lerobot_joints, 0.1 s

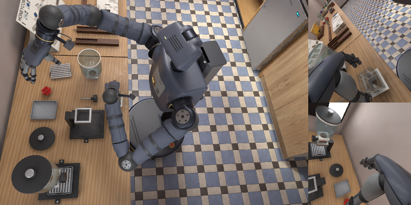R joints 109 19 -58 70 -101 97 -158, 586 -60 1256, 0 0 -100, 87 50 0, 96, tips 15 -12 123, 21 106 124, 4 106 125, -13 107 122, -28 104 102. L joints 59 19 -66 120 80 -78 -15, 317 -67 904, 0 0 -100, 30 96 0, 80, tips 15 1 124, 24 -94 126, 6 -94 125, -10 -40 66, -21 -39 60. Torso joints 632. Base. Camera 424 447 2020, -25 -34 -91, -94 29 15
{"right_j1.pos": 108.9, "right_j2.pos": 18.8, "right_j3.pos": -58.0, "right_j4.pos": 70.4, "right_j5.pos": -100.5, "right_j6.pos": 97.4, "right_j7.pos": -158.2, "right_grip.pos": 100, "right_thumb_x.pos": 14.9, "right_thumb_y.pos": -12.0, "right_thumb_z.pos": 123.1, "right_index_x.pos": 21.1, "right_index_y.pos": 105.6, "right_index_z.pos": 124.2, "right_middle_x.pos": 3.9, "right_middle_y.pos": 106.3, "right_middle_z.pos": 125.3, "right_ring_x.pos": -12.5, "right_ring_y.pos": 106.7, "right_ring_z.pos": 121.6, "right_little_x.pos": -28.2, "right_little_y.pos": 104.4, "right_little_z.pos": 102.2, "left_j1.pos": 59.4, "left_j2.pos": 18.9, "left_j3.pos": -66.3, "left_j4.pos": 120.2, "left_j5.pos": 79.7, "left_j6.pos": -78.4, "left_j7.pos": -15.3, "left_grip.pos": 83, "left_thumb_x.pos": 15.1, "left_thumb_y.pos": 0.8, "left_thumb_z.pos": 124.2, "left_index_x.pos": 23.8, "left_index_y.pos": -93.8, "left_index_z.pos": 125.5, "left_middle_x.pos": 5.9, "left_middle_y.pos": -93.8, "left_middle_z.pos": 125.3, "left_ring_x.pos": -10.1, "left_ring_y.pos": -40.2, "left_ring_z.pos": 66.3, "left_little_x.pos": -21.4, "left_little_y.pos": -39.0, "left_little_z.pos": 59.6, "t1.pos": 632.5, "forward.pos": 0.0, "left.pos": 0.0, "turn_left.pos": 0.0}

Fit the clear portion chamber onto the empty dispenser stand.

{"right_j1.pos": 108.9, "right_j2.pos": 18.8, "right_j3.pos": -58.0, "right_j4.pos": 70.4, "right_j5.pos": -100.5, "right_j6.pos": 97.4, "right_j7.pos": -158.2, "right_grip.pos": 100, "right_thumb_x.pos": 14.9, "right_thumb_y.pos": -12.0, "right_thumb_z.pos": 123.1, "right_index_x.pos": 21.1, "right_index_y.pos": 105.6, "right_index_z.pos": 124.3, "right_middle_x.pos": 3.9, "right_middle_y.pos": 106.3, "right_middle_z.pos": 125.3, "right_ring_x.pos": -12.6, "right_ring_y.pos": 106.7, "right_ring_z.pos": 121.6, "right_little_x.pos": -28.2, "right_little_y.pos": 104.3, "right_little_z.pos": 102.2, "left_j1.pos": 57.4, "left_j2.pos": 19.3, "left_j3.pos": -68.2, "left_j4.pos": 119.2, "left_j5.pos": 77.4, "left_j6.pos": -77.1, "left_j7.pos": -17.1, "left_grip.pos": 83, "left_thumb_x.pos": 15.2, "left_thumb_y.pos": 1.1, "left_thumb_z.pos": 124.3, "left_index_x.pos": 23.9, "left_index_y.pos": -94.0, "left_index_z.pos": 125.5, "left_middle_x.pos": 5.9, "left_middle_y.pos": -94.0, "left_middle_z.pos": 125.3, "left_ring_x.pos": -10.2, "left_ring_y.pos": -40.5, "left_ring_z.pos": 66.2, "left_little_x.pos": -21.4, "left_little_y.pos": -38.6, "left_little_z.pos": 59.3, "t1.pos": 632.5, "forward.pos": 0.0, "left.pos": 0.0, "turn_left.pos": 0.0}
